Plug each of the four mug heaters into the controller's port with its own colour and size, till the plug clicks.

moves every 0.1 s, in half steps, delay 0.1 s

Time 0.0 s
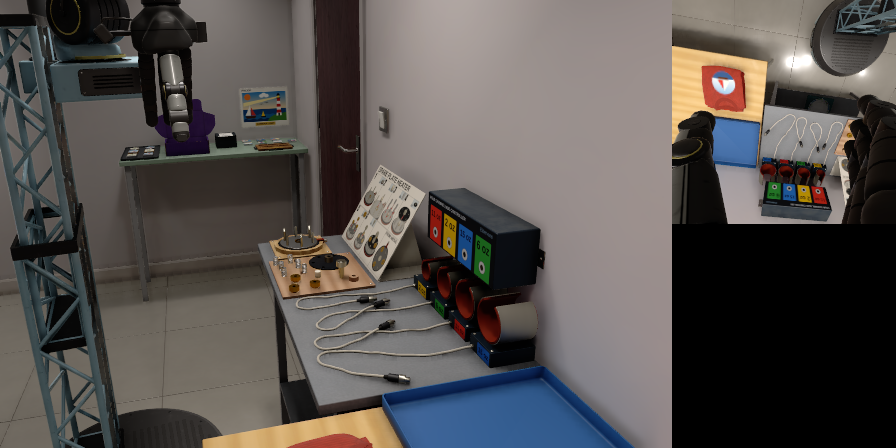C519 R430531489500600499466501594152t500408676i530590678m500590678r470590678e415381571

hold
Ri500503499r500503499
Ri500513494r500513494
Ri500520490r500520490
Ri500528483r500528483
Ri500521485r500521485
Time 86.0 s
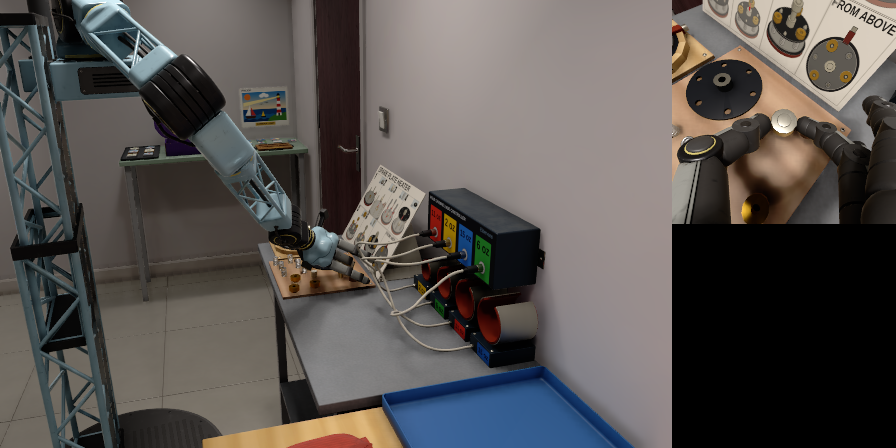C519 R496653627546563562581498442028t500473675i530595676m500524678r470594676e429525513

Rt500498500m500502500
hold
Ri500510495m500502500r500510495
Ri500517491r500517491
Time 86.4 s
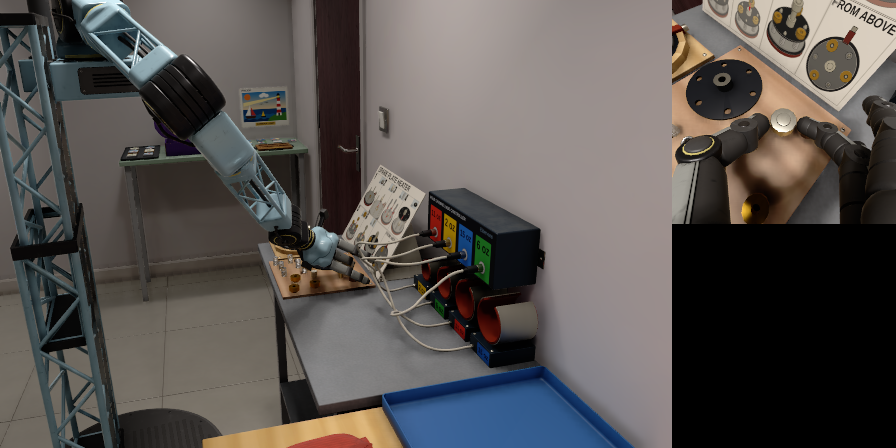C519 R496653627546563562581498442031t500471676i530595676m500525678r470594676e429525513

Ri500517490r500517491
Rt500498500i500515490m500503500r500516490
Rt500495500i500512491m500506500r500514490
Rt500491500i500511491m500509500r500511491
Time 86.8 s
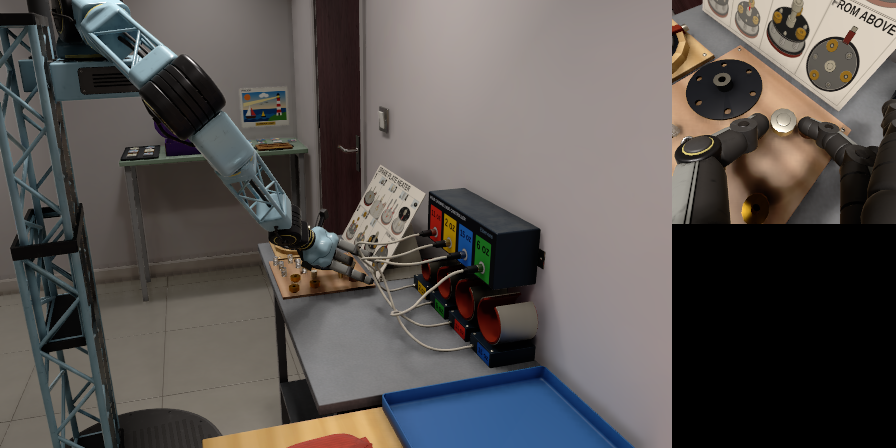C519 R496653627546563562581498442033t500470676i530613666m500527678r470613666e429525513

Rt500490500m500510500
Rm500507500
Rr500504496
Ri500501499
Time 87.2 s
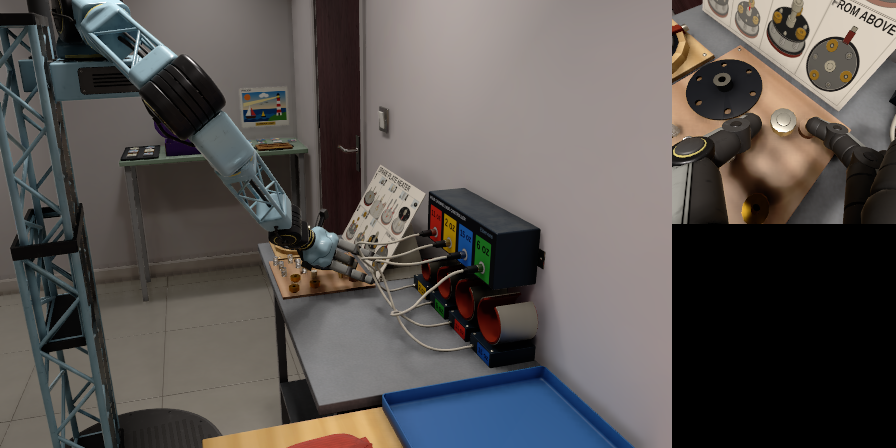C519 R496653627546563562581498442053t500461676i530624658m500537678r470621661e429525513

hold
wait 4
R499488502t500496500m500504500
R496474499t500493500m500507500
R486456499
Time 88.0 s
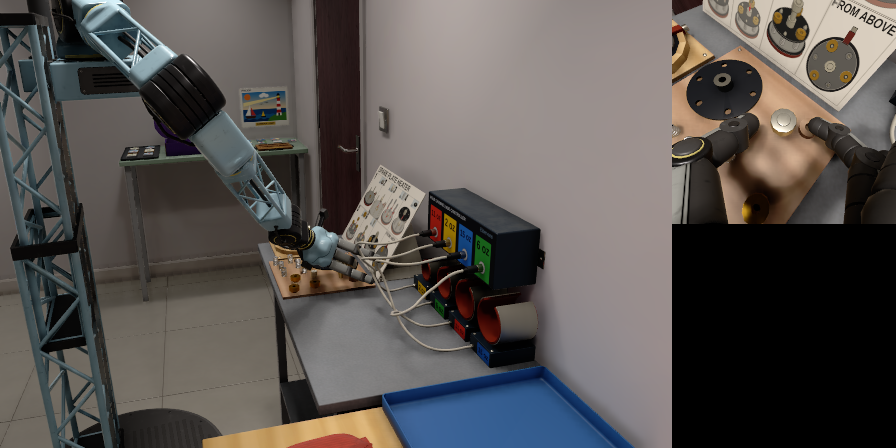C519 R496652627546563563581498442057t500459676i530625657m500539678r470621660e429524513

R473444499
R457440497
R442448496
R434456497
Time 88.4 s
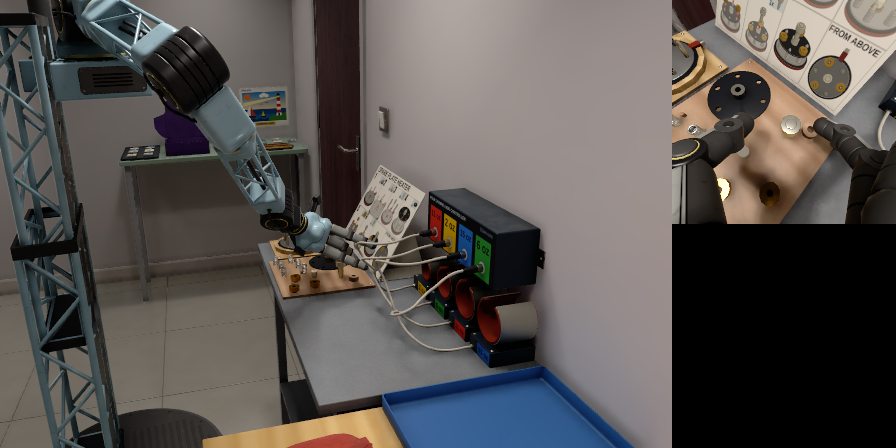C519 R491641626547563562581497442069t500453676i530625657m500545678r470621660e432511511

R431462498
R431466498
R435472496
R450478497
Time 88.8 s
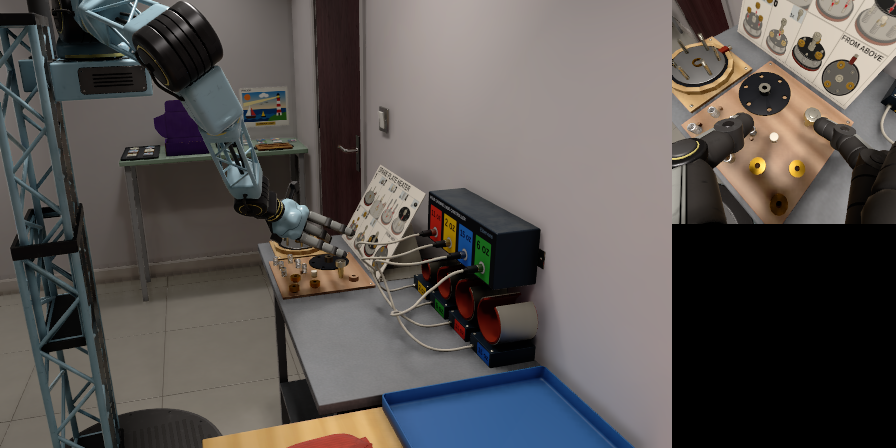C519 R476633625547563562581497442069t500453676i530625657m500545678r470621660e430503507

R467486497
R484494501
hold
hold
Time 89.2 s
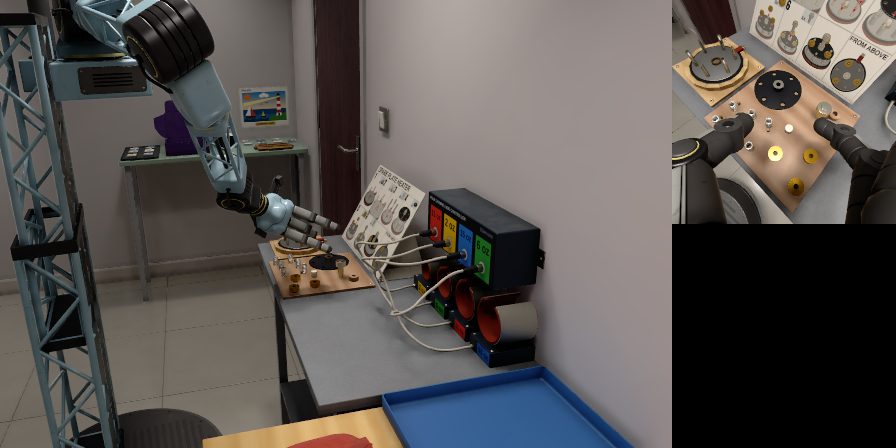C519 R468629625547563562581497442069t500453676i530625657m500545678r470621660e428500505

hold
hold
hold
hold
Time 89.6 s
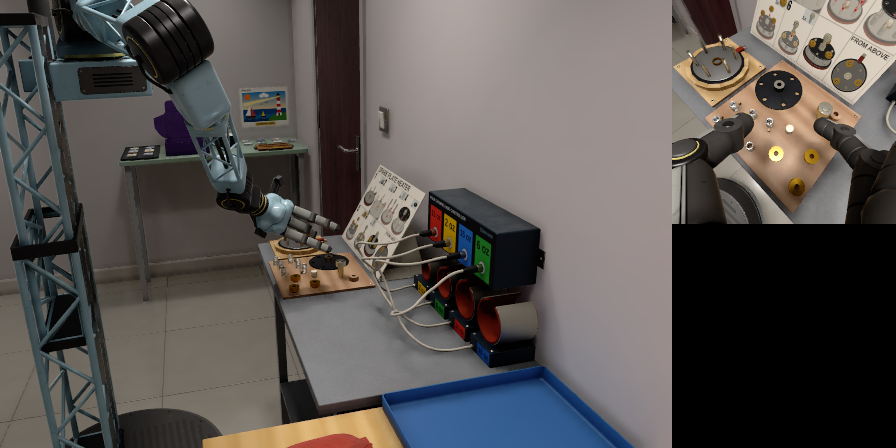C519 R468629625546563562581498442069t500453676i530625657m500545678r470621660e428500505

hold
hold
hold
hold
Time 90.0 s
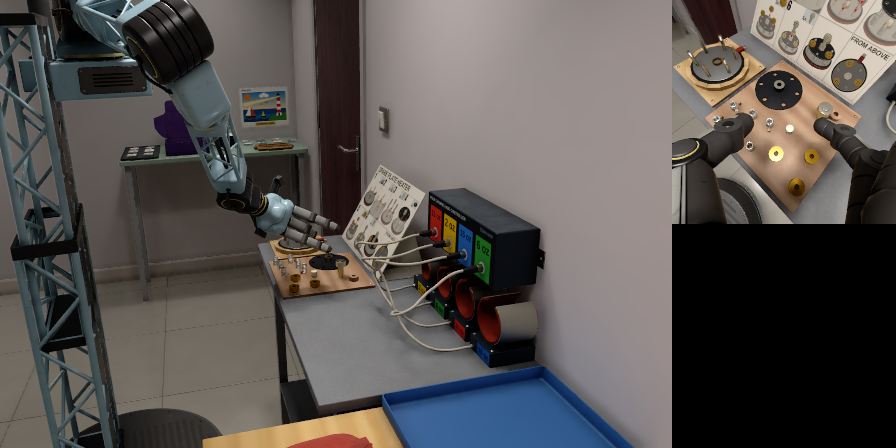C519 R468629625546563562581498442069t500453676i530625657m500545678r470621660e428500505

done
